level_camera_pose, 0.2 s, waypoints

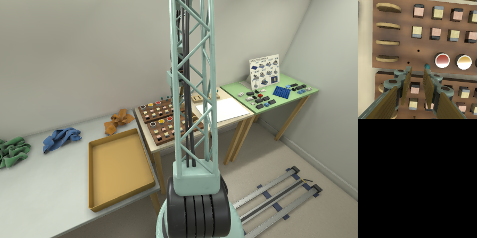R -14 603 823, -4 100 1, -92 -3 -40, 27. Base. Camera 738, 0 67 74, 100 0 0
R497651456496600501408497460027 B500500500

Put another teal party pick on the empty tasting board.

R508651465497600501405497469027
